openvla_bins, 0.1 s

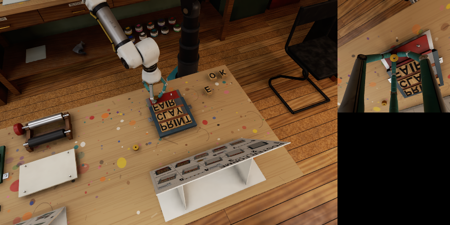R -64 -73 1019, 6 55 83, 80 47 -37, 21, tips 0 -16 199, 16 8 199, -14 9 199. Base. Camera 839, -3 -54 -84

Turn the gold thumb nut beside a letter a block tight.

128 128 127 127 116 110 33 128 127 128 128 128 128 127 128 128 128 128 128
